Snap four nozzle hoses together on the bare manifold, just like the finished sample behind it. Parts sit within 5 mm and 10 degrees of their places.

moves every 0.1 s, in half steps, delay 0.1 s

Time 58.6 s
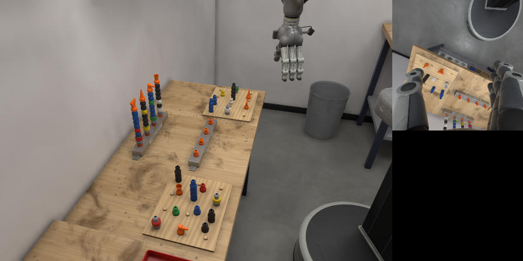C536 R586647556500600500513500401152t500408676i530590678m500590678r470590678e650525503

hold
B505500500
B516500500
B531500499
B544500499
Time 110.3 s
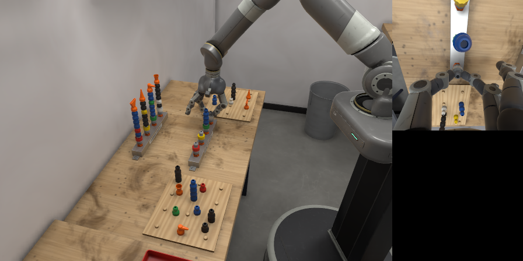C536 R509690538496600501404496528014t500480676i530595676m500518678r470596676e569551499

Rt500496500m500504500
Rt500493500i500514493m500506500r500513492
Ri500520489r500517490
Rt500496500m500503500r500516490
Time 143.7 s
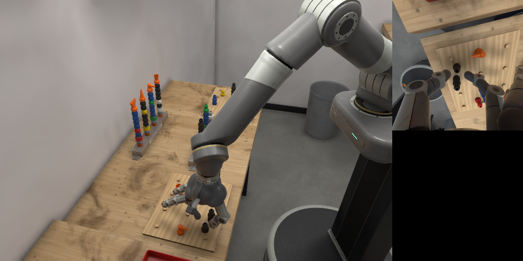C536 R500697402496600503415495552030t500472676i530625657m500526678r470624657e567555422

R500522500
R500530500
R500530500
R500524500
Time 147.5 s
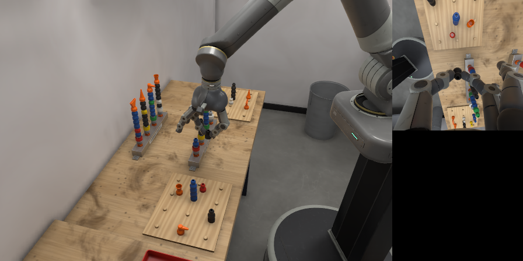C536 R504663466495600502409495541011t500482676i530596676m500516678r470595676e582530459

R505480604503496500500
R505484604503494500500
R507488605500494500500
R507494605500496500500
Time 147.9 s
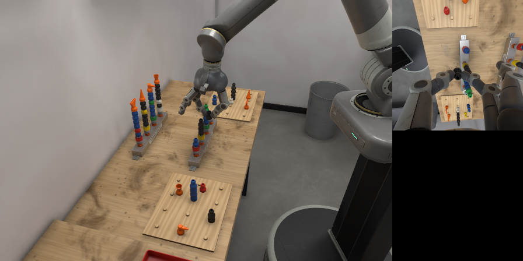C536 R506658492495600502407495536011t500482676i530595676m500516678r470595676e584529468

R505498604500496500500
R503504603500494500500
R506514602
R507528601502496501500
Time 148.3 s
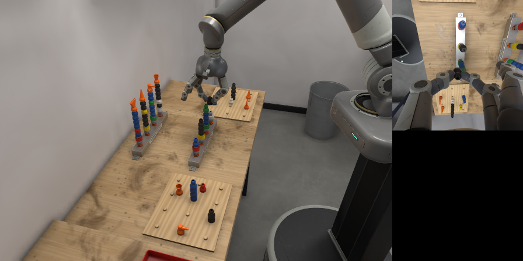C536 R507658515495600501406495532011t500482676i530595676m500516678r470595676e582531478

R506544592502494501500
R503562573
R503578548502498501500
R503576524502498501500
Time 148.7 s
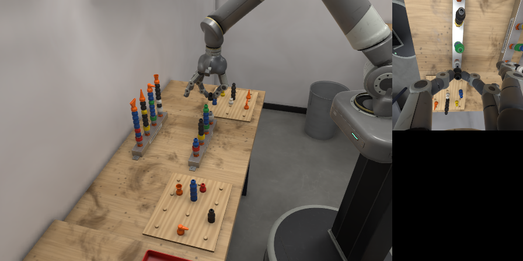C536 R508667535496600501405495529011t500482676i530595676m500516678r470595676e576539489

R501560506502498501500
R498538499
R500516497
hold
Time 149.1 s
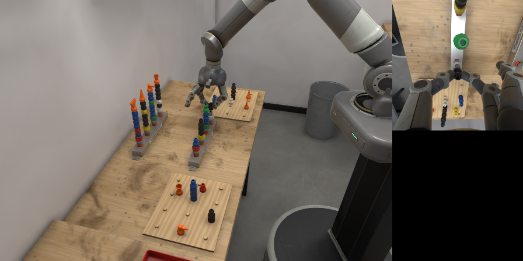C536 R509681538496600501404495528011t500482676i530595676m500516678r470595676e571546494

hold
hold
R500506500
R500512500497500500500
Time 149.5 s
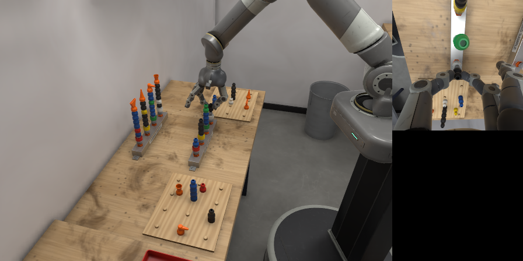C536 R509681538495600501404495528011t500482676i530595676m500516678r470595676e571546494

R500516500
R500520500
R500522500
R500520500
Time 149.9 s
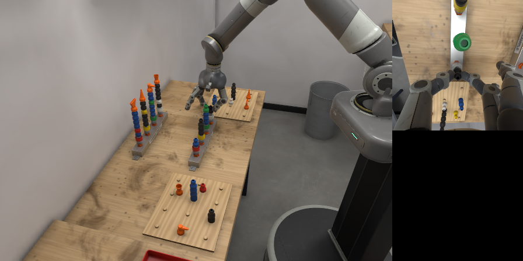C536 R509685538495600500404495528011t500482676i530595676m500516678r470595676e570548496

R500516500
R500522500
R500524500t500505498m500493498
R500524500t500504499i500505497r500505498
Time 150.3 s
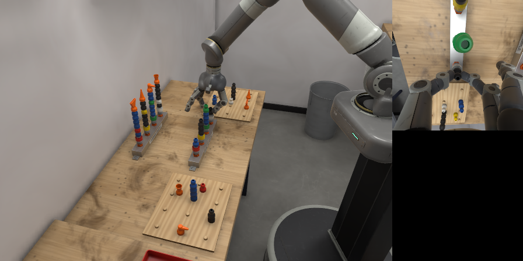C536 R508686538495600500404495528010t500482675i530595676m500515677r470595676e569549496

Ri500508496r500508496
Ri500510495r500509495
hold
Ri500505497r500505497
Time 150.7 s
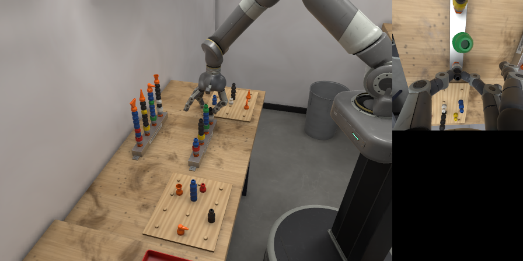C536 R508687538495600500404495528011t500481675i530602673m500515677r470602673e569549496

hold
R501512498
R503504500
R502498501
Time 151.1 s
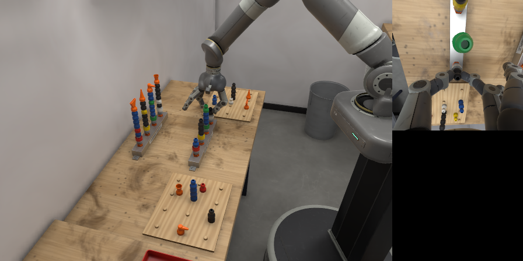C536 R508687538495600500404495528011t500481675i530606670m500515677r470606670e569549496

R500494500
R500494500t500506498m500491497
Ri500497502m500490497r500498502
Rt500508498i500495503m500489496r500495503
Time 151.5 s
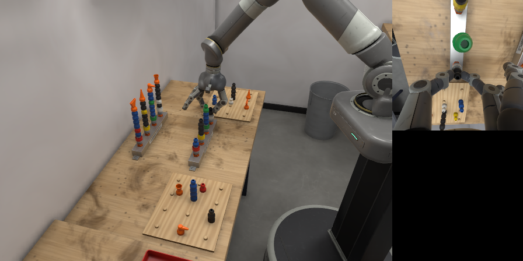C536 R508686538495600500404495528012t500481676i530607670m500516678r470606670e569548496

Rt500508497i500493504m500488495r500492504
Rt500506498i500496502m500491497r500496502
R500500500t500502499i500501499m500497499r500502499
R500502500t500499500i500504497m500501500r500506497
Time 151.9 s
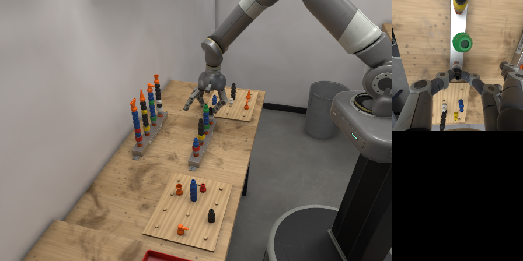C536 R508686538495600500404495528011t500481676i530601674m500516678r470601673e569548496

Rt500497500m500502500
Rt500496500i500503499m500504500
Rt500495500m500504500
Rt500492500i500509495m500508500r500509494
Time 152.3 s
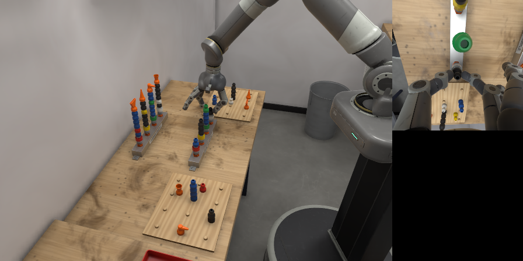C536 R508686538495600500404495528017t500478676i530606671m500519678r470606671e569548496

Rt500495500i500513491r500514491
Ri500514490r500514490
R501490498i500511491m500502500r500511492
R501470498i500507494r500506495
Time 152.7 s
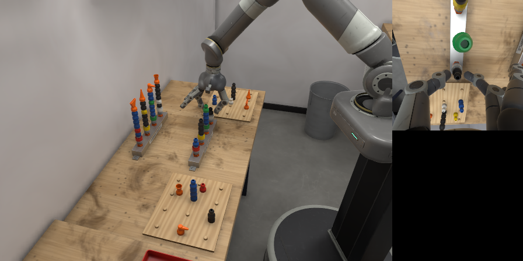C536 R508686538495600500404495528029t500473676i530618662m500525678r470619662e569548496

R499444494i500505496r500504496
R499422484500502500500r500502498
R497414469501504498500
R495420448501506498500
